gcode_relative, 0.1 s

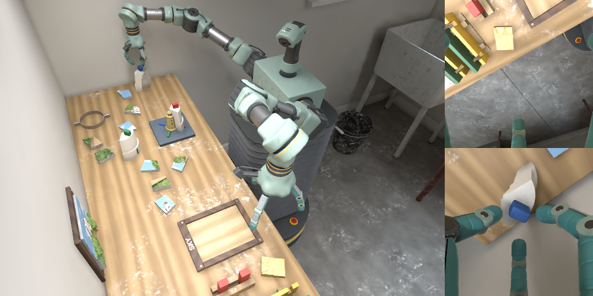R 518 -556 164, 0 0 -100, 37 -93 0, 41, tips 0 -28 147, 25 14 146, -25 14 146. L 392 498 304, 0 0 -100, 0 -100 0, 142, tips 0 82 147, 71 -41 147, -71 -41 147. Base. Camera 704 852 994, -29 -62 -73, -92 40 2

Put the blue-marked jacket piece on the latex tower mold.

T1 G91 G1 X-0.3 Y-0.1 Z-6.5 A0.0 B0.0 C0.0 S22.2
